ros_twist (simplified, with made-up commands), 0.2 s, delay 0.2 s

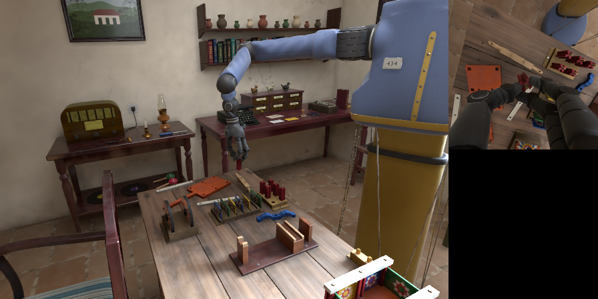R 454 -593 185, -5 8 -100, 4 100 8, 0, tips 0 -13 174, 15 19 178, -15 -5 171. Base. Camera 1353 223 676, -66 -67 -34, -70 71 -4

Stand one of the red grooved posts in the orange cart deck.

twist: {linear: {x: -0.011, y: -0.144, z: -0.108}, angular: {x: 0.03, y: 0.02, z: -0.51}}
gripper: {position: 0.000}
thumb: {thumb_x: 0.000, thumb_y: -0.005, thumb_z: 0.004}
index: {index_x: 0.000, index_y: -0.008, index_z: -0.005}
middle: {middle_x: 0.000, middle_y: 0.000, middle_z: 0.000}
cmd_vel: {linear: {x: 0.000, y: 0.000}, angular: {z: 0.00}}
